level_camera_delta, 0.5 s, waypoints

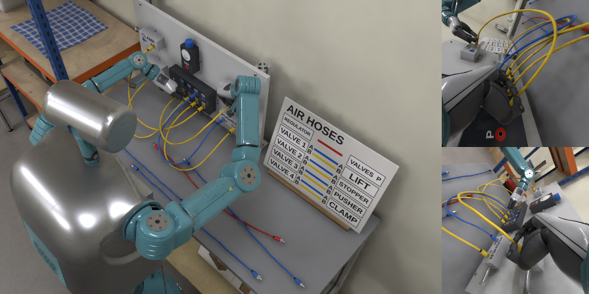R 32 1083 1080, 17 97 18, -66 -2 75, 0, tips 18 37 106, 19 54 109, 7 45 63. L -174 1230 1281, 39 89 23, -76 17 63, 0, tips 18 -35 106, 20 -51 108, 7 -45 63. Base. Camera 1337, 0 77 64, 100 0 0

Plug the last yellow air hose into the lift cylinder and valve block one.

R497501496500501500500t501510494i503489493m500500500 L496500496500500500500t501489495i501511493m500500501 B500500500
